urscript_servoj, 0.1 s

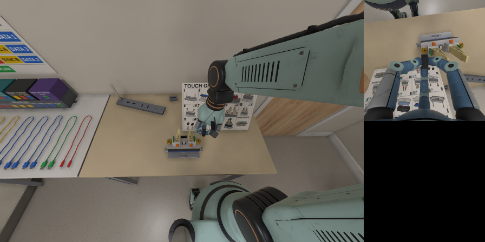R joints -18 -6 130 6 55 -39, 273 117 256, -10 8 -99, 58 81 1, 10, tips 0 -13 147, 12 8 147, -10 6 146. Torso joints 318. Base. Head 0 58. Camera 37 210 705, 53 0 -85, 0 -100 0
servoj([-0.3225, -0.0997, 2.2746, 0.1002, 0.9671, -0.6873])
rq_move(237)
set_thumb([0.000, -0.013, 0.147])
set_index([0.012, 0.008, 0.147])
set_middle([-0.010, 0.006, 0.146])
set_torso([0.318])
set_base([0.000, 0.000, 0.0000])
set_head([-0.0016, 1.0117])

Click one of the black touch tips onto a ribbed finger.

servoj([-0.4248, -0.0584, 2.1730, 0.1181, 1.0312, -0.7127])
rq_move(255)
set_thumb([0.000, 0.001, 0.139])
set_index([-0.004, -0.004, 0.137])
set_middle([0.003, -0.002, 0.138])
